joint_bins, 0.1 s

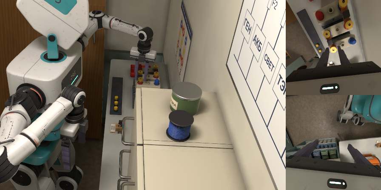R joints 112 74 -80 139 -62 105 -110, 261 -270 288, 0 0 -100, 0 100 0, 128. L joints 47 92 -42 114 93 -94 -66, 346 454 186, 0 0 -100, 100 2 0, 36. Torso joints 393. Base. Camera 626 -1148 1253, -13 80 -59, 97 22 9

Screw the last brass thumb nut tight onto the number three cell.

128 128 128 128 128 128 128 255 127 128 129 128 128 127 172 72 128 128 128 128
